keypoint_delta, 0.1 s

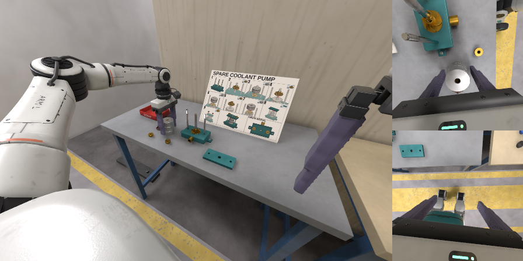R 204 164 66, 0 100 0, 78 0 -63, 128. L -143 377 565, 0 100 0, -49 0 -87, 78. Base. Camera 406, 0 57 82, 100 0 0

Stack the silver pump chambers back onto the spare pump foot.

R500500500 L499513500517500529485499473
